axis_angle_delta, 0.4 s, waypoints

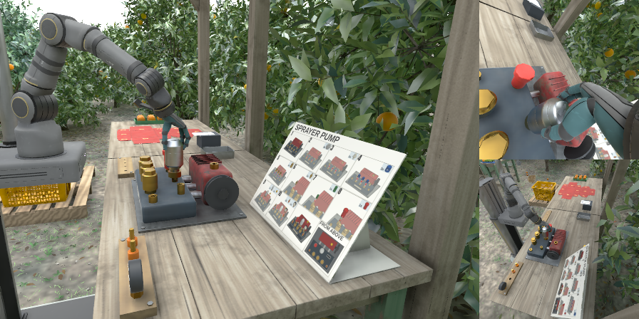R 466 -199 178, -11 -4 -99, 90 42 -11, 49, tips 12 8 105, 21 69 105, 5 70 105. Base. Camera 310 -1190 412, 35 90 -27, 94 -35 3

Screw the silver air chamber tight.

position: -0.1 0.0 0.0; rotation: 0.00 0.00 -1.00 55.7; gripper: 3.5; thumb: 0.4 3.5 -0.9; index: -0.2 -1.8 -0.3; middle: 0.0 -1.7 -0.5
base: 0.0 0.0 0.0
